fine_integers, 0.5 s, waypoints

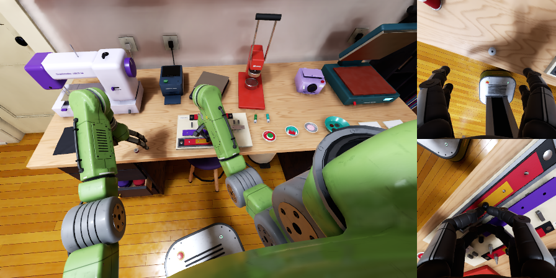R 508 -201 41, 6 -8 -99, 85 53 1, 3, tips 17 -11 146, 18 8 144, -18 5 143, -18 -5 144. L 535 146 95, 0 0 -100, 0 -100 0, 126, tips 18 74 147, 18 -74 147, -18 -74 147, -18 74 147. Camera 98 -28 689, 51 -20 -84, -37 -93 0
50844,-20142,4141,14823,26610,-635,273,1733,-1055,14554,1842,819,14396,-1842,484,14342,-1842,-540,14366,53459,14567,9487,-31401,-2,31,12610,1842,7400,14657,1842,-7407,14654,-1842,-7407,14654,-1842,7408,14654

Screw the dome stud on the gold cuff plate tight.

50672,-19830,4301,14708,26706,-772,919,1779,-1334,14606,1842,1200,14428,-1842,782,14412,-1842,-940,14443,53470,14658,9469,-31404,-8,37,12610,1842,7401,14657,1842,-7407,14654,-1842,-7407,14654,-1842,7408,14653
